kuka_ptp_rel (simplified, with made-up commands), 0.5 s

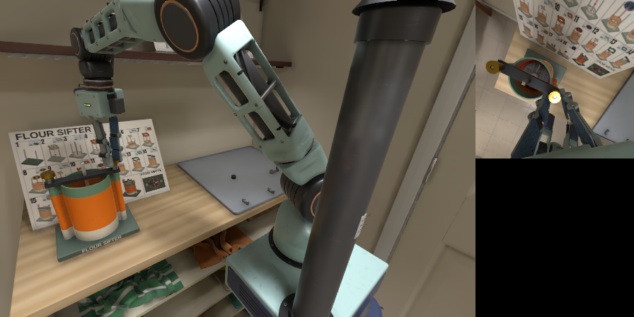R joints -64 35 -52 80 28 79 150, 489 279 233, 0 1 -100, 66 -75 -1, 25. Torso joints 346. Base. Camera -167 374 499, 70 -59 -40, -63 -78 6

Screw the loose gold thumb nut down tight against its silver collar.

PTP_REL {A1 5.10, A2 -2.94, A3 9.50, A4 -0.15, A5 -6.12, A6 -1.60, A7 -36.14}
GRIP(36.6)
